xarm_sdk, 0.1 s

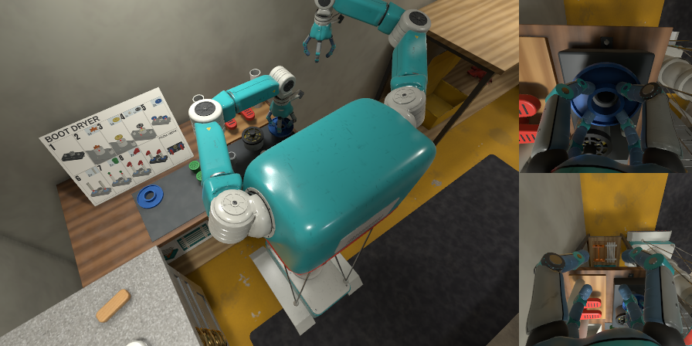R 494 -363 249, 0 0 -100, -69 72 0, 60, tips 0 -37 123, 37 0 123, 0 37 123, -37 0 123. L 381 -103 110, 0 0 -100, -70 -71 0, 42, tips 0 28 123, 27 0 123, 0 -28 123, -28 0 123. Base. Camera -196 328 914, 47 -25 -85, -55 -83 -6
right.set_servo_cartesian([493.6, -362.6, 248.5, 179.7, 0.1, -136.1])
right.set_gripper_position(406)
right.move_thumb(0.0, -36.9, 123.0)
right.move_index(36.6, 0.0, 123.0)
right.move_middle(0.0, 36.7, 123.0)
right.move_ring(-36.9, 0.0, 122.9)
left.set_servo_cartesian([381.0, -103.5, 110.4, -179.7, 0.0, -44.8])
left.set_gripper_position(283)
left.move_thumb(0.0, 27.6, 122.8)
left.move_index(27.0, 0.0, 122.9)
left.move_middle(0.0, -27.8, 122.6)
left.move_ring(-28.3, 0.0, 122.5)
base.move(0.0, 0.0, 0.0)

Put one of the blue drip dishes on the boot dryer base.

right.move_thumb(0.0, -36.6, 123.5)
right.move_index(36.6, 0.0, 123.6)
right.move_middle(0.0, 36.7, 123.6)
right.move_ring(-36.9, 0.0, 123.6)
left.set_servo_cartesian([381.0, -103.3, 108.0, -179.8, 0.1, -45.0])
left.set_gripper_position(185)
left.move_thumb(0.0, 11.9, 116.5)
left.move_index(4.1, 0.0, 112.9)
left.move_middle(0.0, -5.1, 112.6)
left.move_ring(-5.6, 0.0, 113.3)
